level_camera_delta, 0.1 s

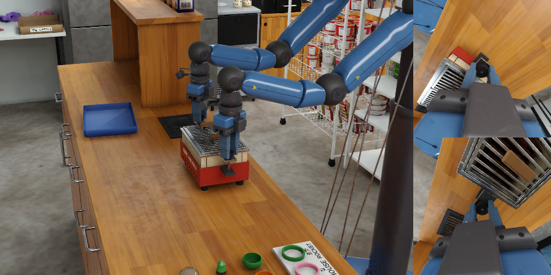R -23 694 1760, 0 100 0, -49 0 -87, 28. L 67 695 1478, 0 100 0, -67 0 -75, 29. Base. Camera 839, 0 40 92, 100 0 0

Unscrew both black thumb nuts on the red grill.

R500499500500443500472 L500499500500443500471 B500500500
